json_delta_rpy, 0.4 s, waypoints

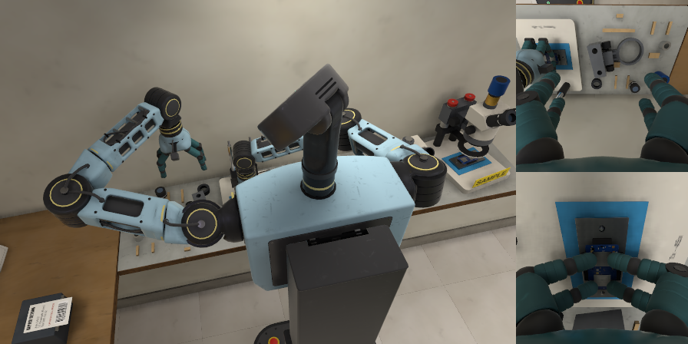R 396 118 884, 1 0 -100, -100 -1 -1, 9, tips 19 -13 109, 19 13 109, -19 13 109, -19 -13 109. L 381 296 1121, 0 0 -100, 0 100 0, 99, tips 19 58 131, 19 -58 131, -19 -58 131, -19 58 131. Base. Camera -397 161 1875, 68 -7 -73, -18 -98 -8

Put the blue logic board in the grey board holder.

{"right": {"position": {"x": 0.0, "y": 0.0, "z": -6.0}, "grip": 0.00, "thumb": {"thumb_x": 0.1, "thumb_y": 3.8, "thumb_z": -3.0}, "index": {"index_x": 0.0, "index_y": -6.3, "index_z": -4.5}, "middle": {"middle_x": 0.0, "middle_y": -6.3, "middle_z": -4.6}, "ring": {"ring_x": 0.0, "ring_y": 5.8, "ring_z": -3.7}}, "left": {"position": {"x": 0.0, "y": -0.3, "z": -0.2}, "thumb": {"thumb_x": 0.0, "thumb_y": 0.1, "thumb_z": 0.0}, "index": {"index_x": 0.0, "index_y": -0.2, "index_z": 0.0}, "middle": {"middle_x": 0.0, "middle_y": 0.3, "middle_z": 0.1}}, "base": {"forward": -0.3, "left": 0.1, "turn_left": 0.0}}
